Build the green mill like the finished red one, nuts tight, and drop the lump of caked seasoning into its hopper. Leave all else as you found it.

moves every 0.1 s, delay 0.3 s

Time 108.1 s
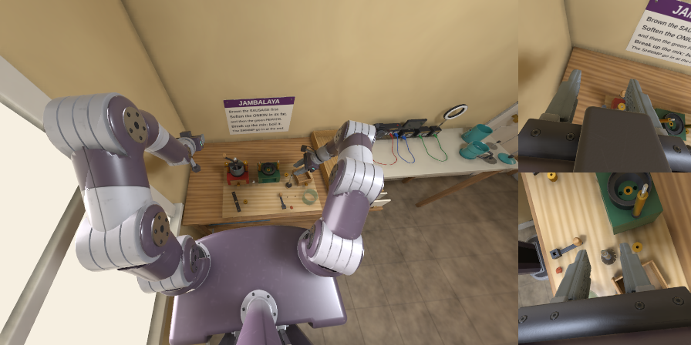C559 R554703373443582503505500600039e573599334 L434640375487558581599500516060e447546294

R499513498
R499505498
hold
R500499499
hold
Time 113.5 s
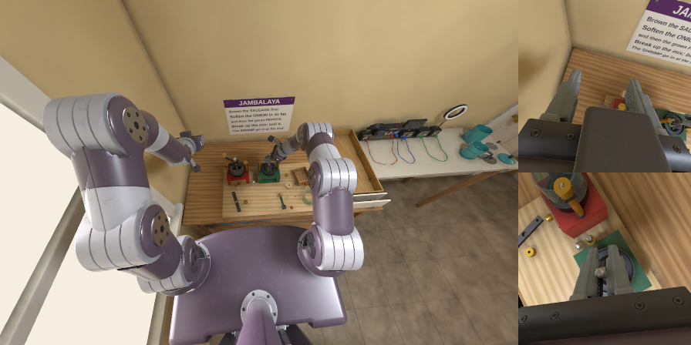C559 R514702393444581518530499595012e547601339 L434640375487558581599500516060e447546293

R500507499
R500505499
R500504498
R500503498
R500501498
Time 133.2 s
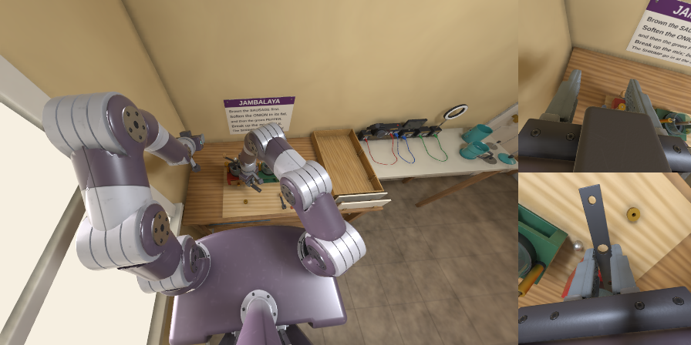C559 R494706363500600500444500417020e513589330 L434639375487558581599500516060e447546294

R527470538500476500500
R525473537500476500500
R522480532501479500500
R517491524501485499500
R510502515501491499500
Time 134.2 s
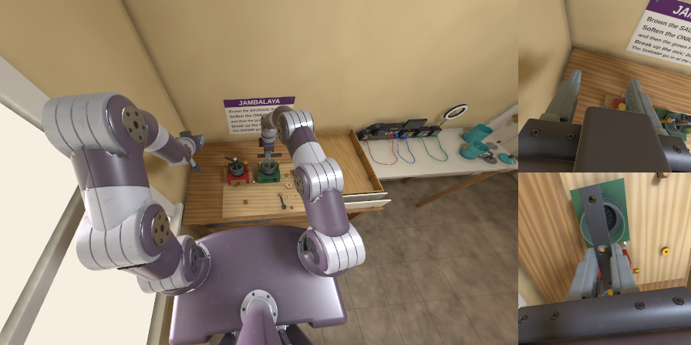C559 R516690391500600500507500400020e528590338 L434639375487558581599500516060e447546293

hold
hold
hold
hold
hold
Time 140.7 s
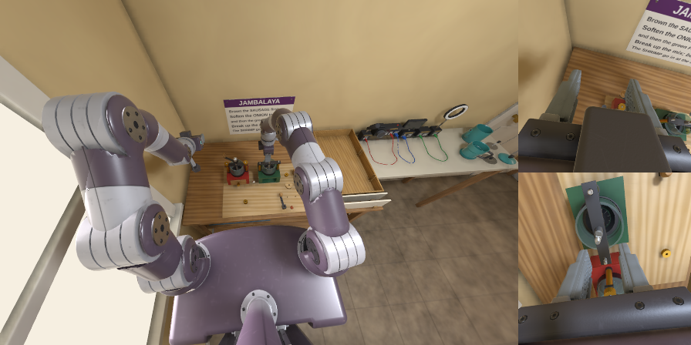C559 R513689387500600501508501400042e526584335 L434639375487558581599500516060e447546293

R475520461499498500505
R478531467
R480539469500498500500e478521500 Le500500500
R482542471
R482544471500498501500
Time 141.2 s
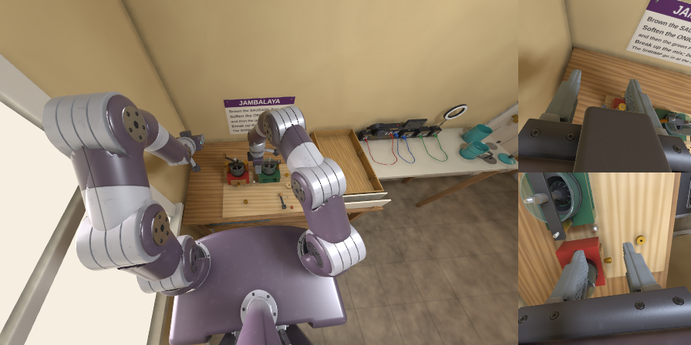C559 R499693368500600500511500401047e516582329 L434639375487558581599500516060e448546294

R483544471500498501500
R483542473
R484540475500499500500
R487533480500498501500
R491523485
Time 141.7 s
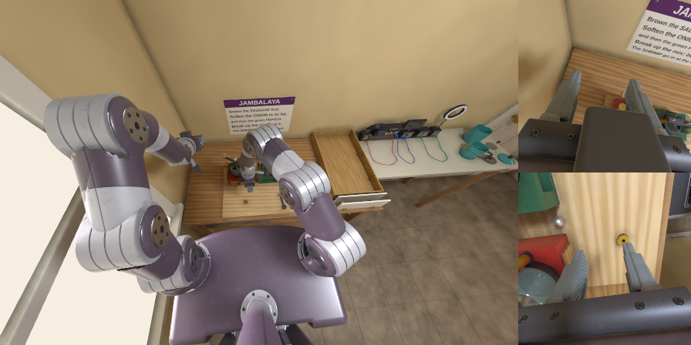C559 R489716353500600500513500401047e504598327 L434640375487558581599500516060e448546293

R495512492
hold
hold
R501499499
R501499499
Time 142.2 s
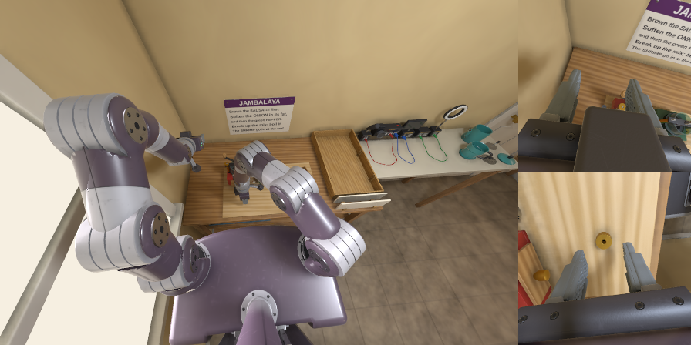C559 R483730345500600500515500401047e499608324 L434640375487558581599500516060e448546294

R501501499
R501505500
R501512500
R502519500
R502522500
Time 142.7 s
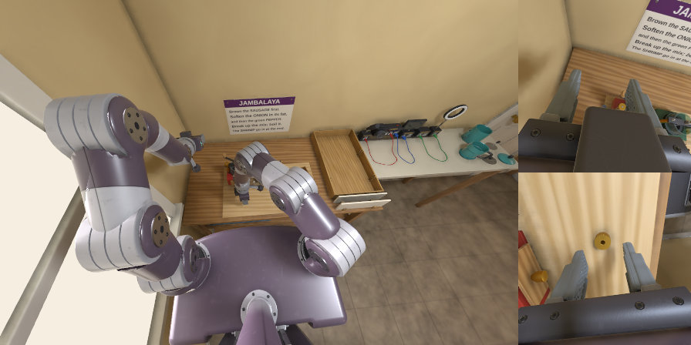C559 R483731345500600500515500401047e499609325 L434640375487558581599500516060e448546294

R502519500
R501514500
R501508499
R501503499
R501501499
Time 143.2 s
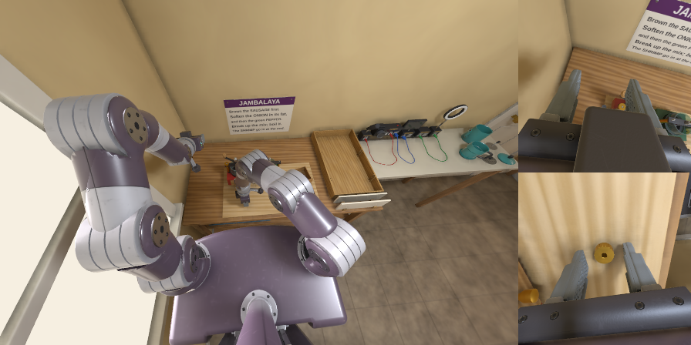C559 R484741346500600499515499401047e500619325 L434640375487558581599500516060e448546294

hold
hold
R501499499500500500463
hold
hold
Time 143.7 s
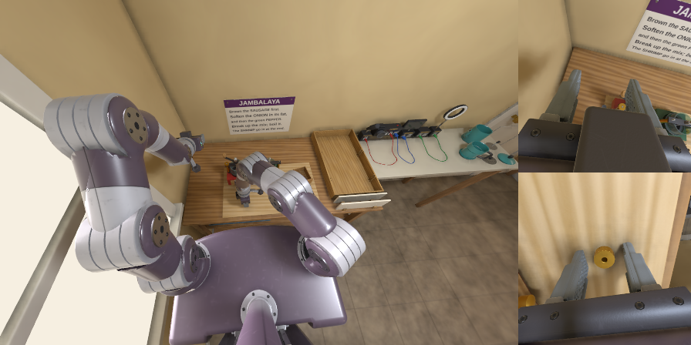C559 R484742346500600500515500401047e500620325 L434640375487558581599500516060e448546294

hold
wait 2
R501492500
R502484500500499500500
R507474503500496500500
R512466506500492500500
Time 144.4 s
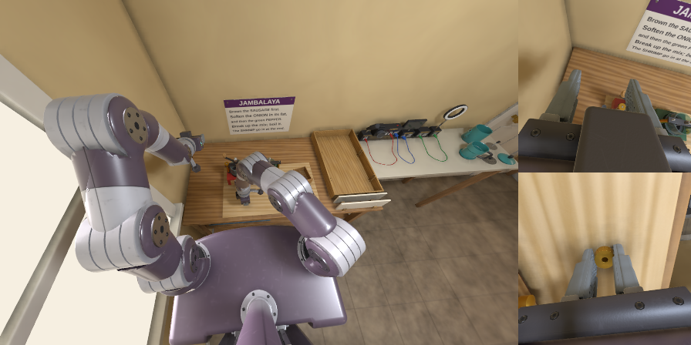C559 R484742346500600500515500401024e500619325 L434640375487558581599500516060e448546294

R519459512500486500500
R526458515500481499500
R530457518500478499500
R531458520500477500500
R532458520499477500500
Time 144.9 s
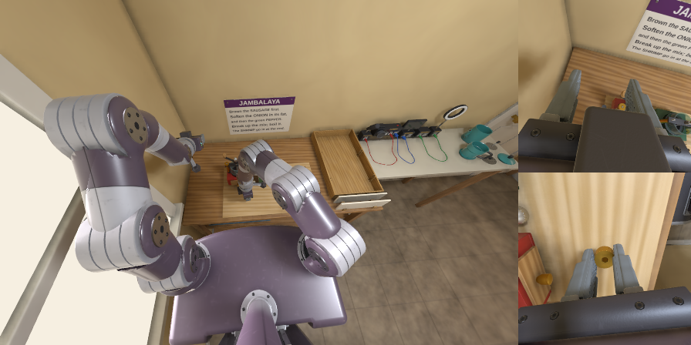C559 R490726350499600500530500405024e506602328 L434640375487558581599500516060e448546294

R532459519499477499500
R533461521500477499500
R533465523500477500500
R535473527500477500500
R536482532500477500500
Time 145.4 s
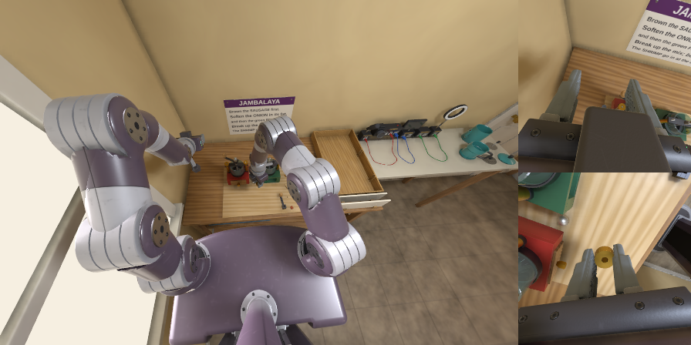C559 R506704360500600500566500425024e520583330 L434640375487558581599500516060e447546293

R535491537500477499500
R533497540500477499500
R527500541501479500500
R520503538501482500500
R513505529501486500500
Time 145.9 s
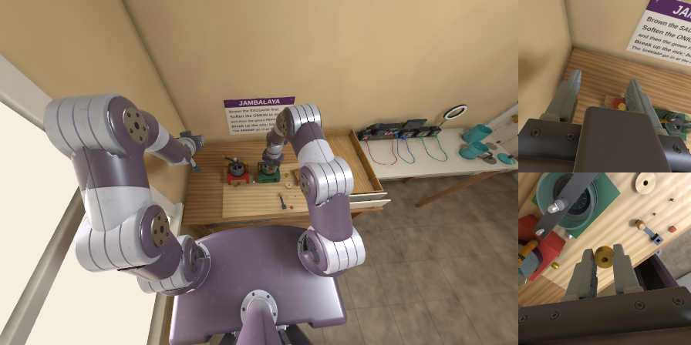C559 R524694376500600499591500459024e533583336 L434640375487558581599500516060e447546294

R508507518501491500500
R503507508501496500500
R501505502
R500502500
hold
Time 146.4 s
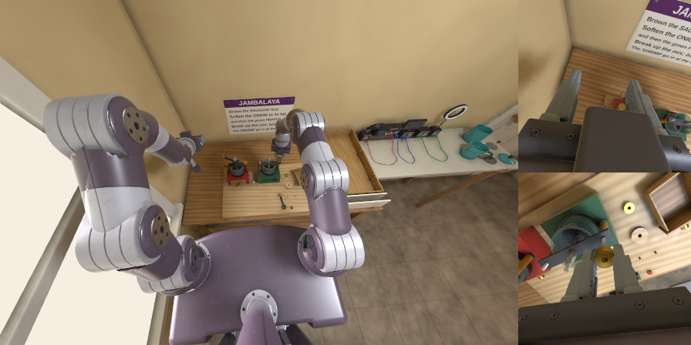C559 R532697392500600499599500483024e538593340 L434640375487558581599500516060e447546293

L500499499
hold
hold
R499501499
R499503499
R499504499
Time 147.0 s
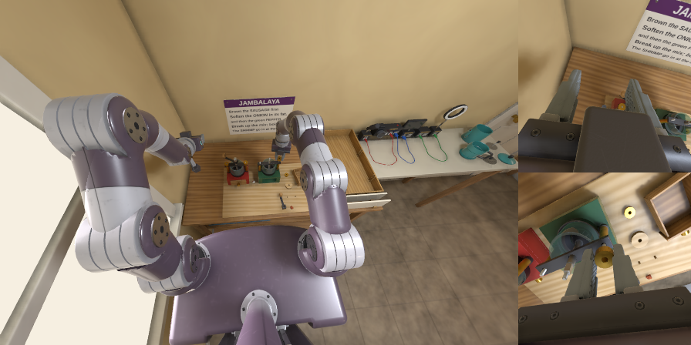C559 R532698392500600500599500483024e538594341 L434640375487558581599500516060e447546293

R500504499
R500505499
R500505499
R500505499
R500505499
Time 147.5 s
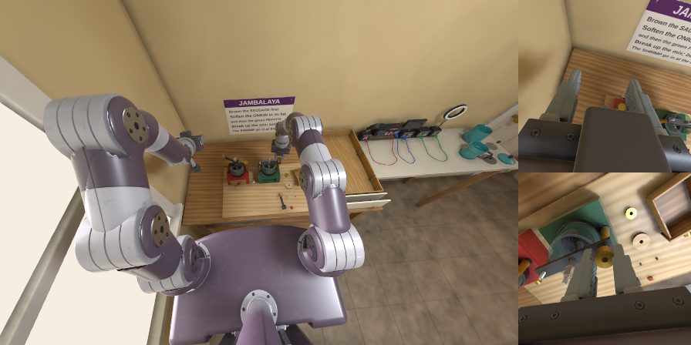C559 R532701392500600500599500483024e538597341 L434640375487558581599500516060e447546293

R500507499
R500505499
hold
hold
R499500499501522500500
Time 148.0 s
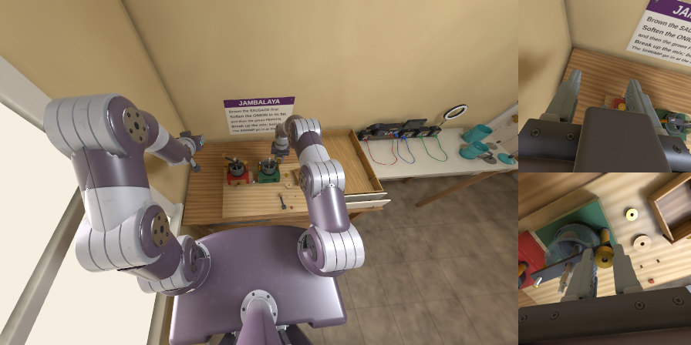C559 R532704392500600500599500483024e537599342 L434640375487558581599500516060e447546293

R499500499501545500500
R499500499500554500500
R499500499500556500500
R499500500500556500500
R498500500500556500500
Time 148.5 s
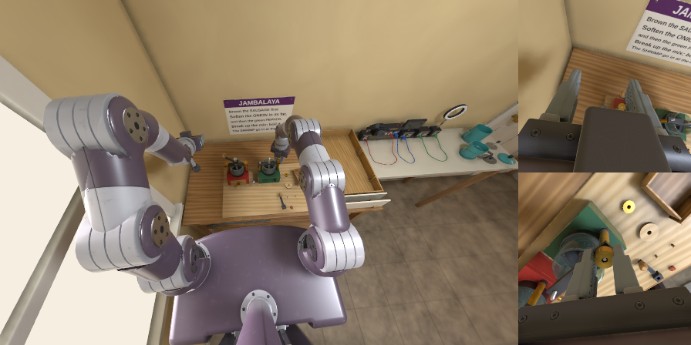C559 R532704393500600500578500437024e537599342 L434640375487558581599500516060e447546294

R498500500501557500500
R498500500501556500500
R498500500500556500500
R499500501500557500500
R499500501501557500500
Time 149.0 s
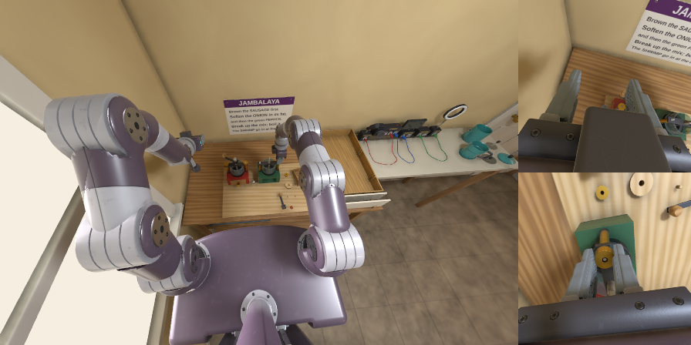C559 R532704393500600500488500401024e537599342 L434640375487558581599500516060e447546294

R499500501501556500500
R499500501501556500500
R499500501501556500500
R499500501501557500500
R500500501501557500500
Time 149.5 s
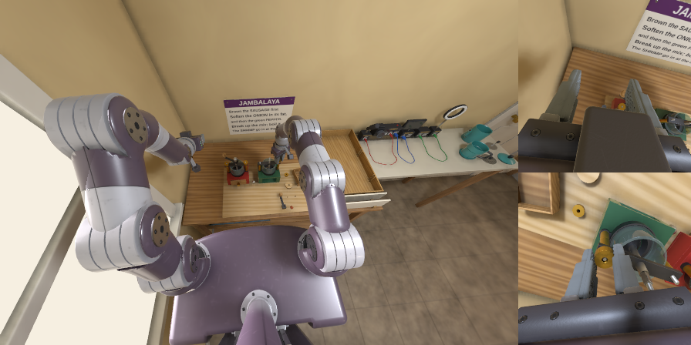C559 R532704393500600500409500459024e538600342 L434640375487558581599500516060e447546294

R500500501501556500500
R500500501501556500500
R500500501501556499500
R500499501500556499500
R500499501501556500500
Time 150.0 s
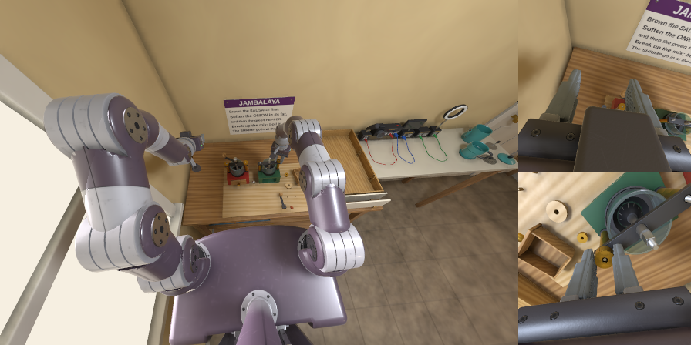C559 R532704392500600500417500556024e538600342 L434640375487558581599500516060e447546294

R500499500501556500500
R500499500501556500500
R500499500501557500500
R500499500501556499500
R500499500501556499500
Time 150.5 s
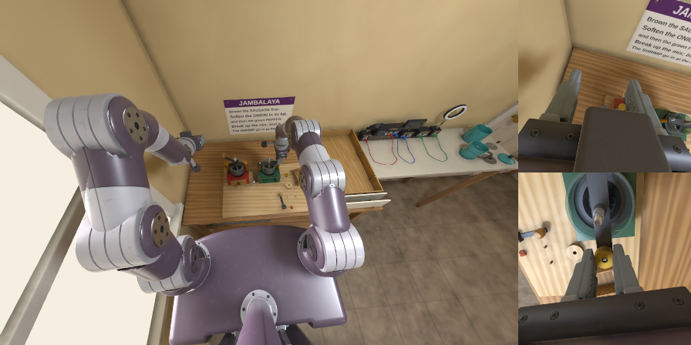C559 R532704392500600500505500600024e538600342 L434640375487558581599500516060e447546294

R500499499501556500500
R500499499501551500500
R500499499500533500500
hold
hold
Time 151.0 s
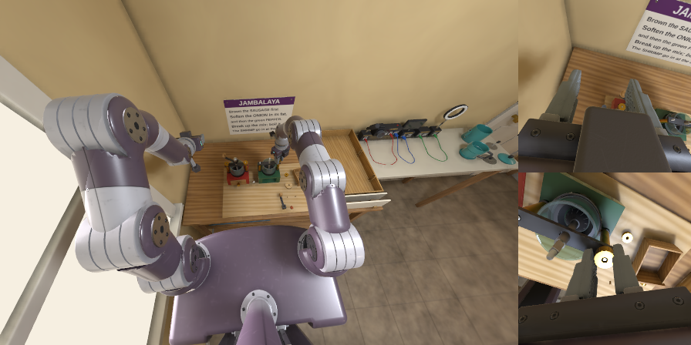C559 R532704392500600500587500549024e538599341 L434640375487558581599500516060e447546293

hold
R500499499500500500510
hold
hold
hold
R500499499500488500500
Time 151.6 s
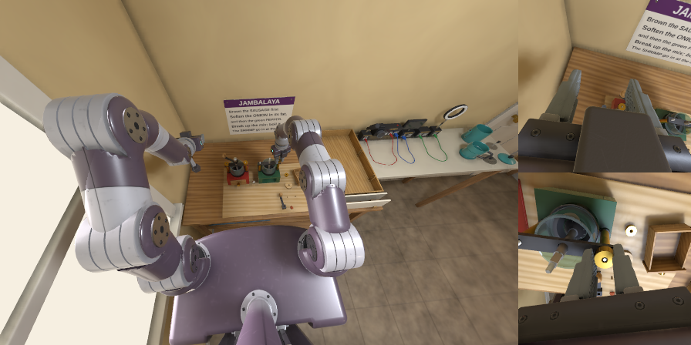C559 R532704392500600500592500539034e538600341 L434640375487558581599500516060e447546293

R500499499500466500500
R500499498500450500500
R500499498500446500500
R500499499500444500500
R500499499500444501500
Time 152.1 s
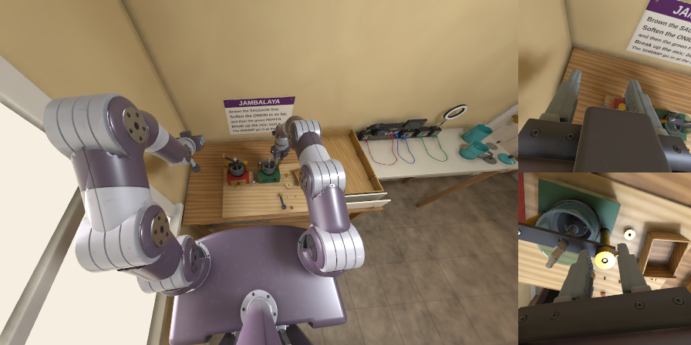C559 R532704392500600500575500566034e538600341 L434640375487558581599500516060e447546293

R501499499500444501500
R501499499500444500500
R500499499500444500500
R500499499500444500500
R500498499500445500500e500499503 Le500501500
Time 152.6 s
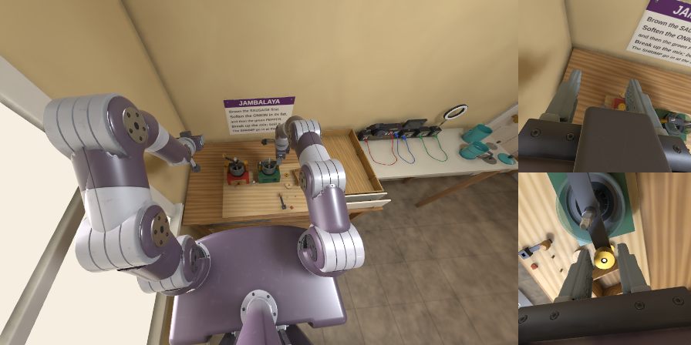C559 R532704392500600500483500599034e538600341 L434640375487558581599500516060e447546293

R500498499500445500500
R500499498499444501500
R501499498499445501500
R501499499500444500500
R500499499501444500500
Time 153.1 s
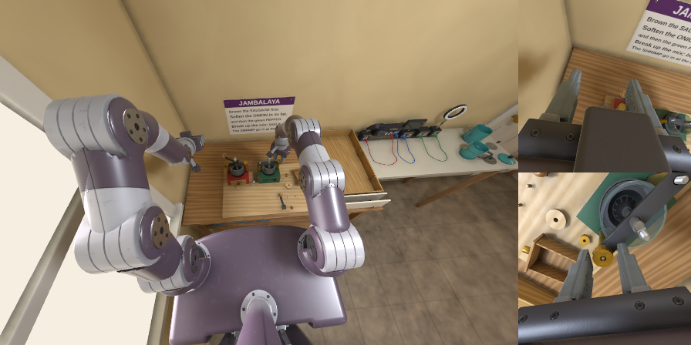C559 R532704392500600500407500537034e537599342 L434640375487558581599500516060e447547293

R500499499500444500500
R500499499500445500500
R500499499500444500500
R500499499500444500500
R500499499500444500500
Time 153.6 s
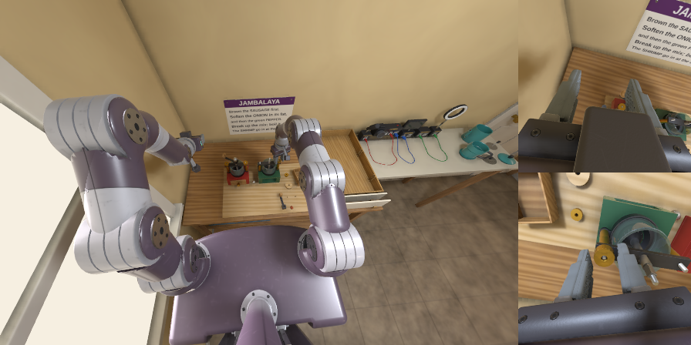C559 R532704392500600500420500440034e537599342 L434640375487558581599500516060e447547293

R500499498500444501500
R500499498500444501500
R501499499500444500500
R501499499500445500500
R500499499500445500500
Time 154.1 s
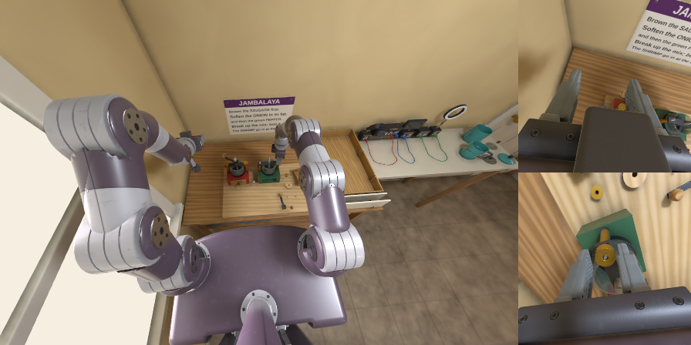C559 R532704392500600500509500400034e538599341 L434640375487558581599500516060e447547293

R500499499500444500500
R500499499500444500500
R500499498500457500476
R500499498500479501500
R500499499500494501500
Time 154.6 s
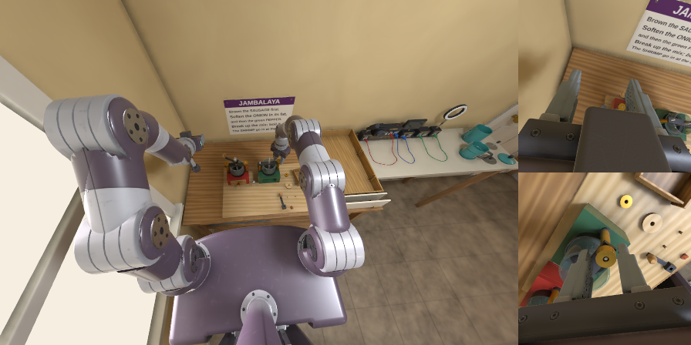C559 R532704392500600500590500456034e537599341 L434640375487558581599500516060e447547293

hold
R499499499500513500500
R499499499500534500500
R499499499501550500500
R499499499501556500500
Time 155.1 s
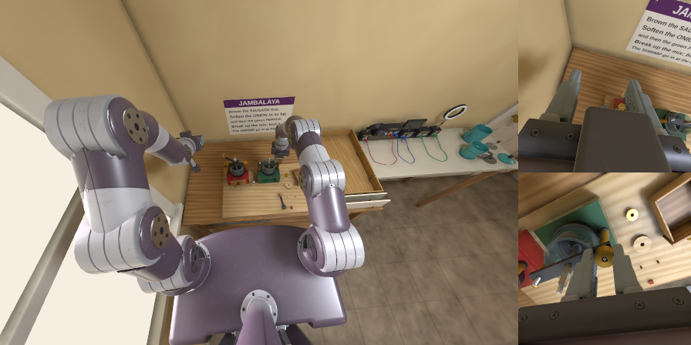C559 R532704392500600500598500483024e537599342 L434640375487558581599500516060e447547293

R499499499500557500500
R499499499500556500500
R499499499500557500500
R499499500500557500500
R499499500500557500500
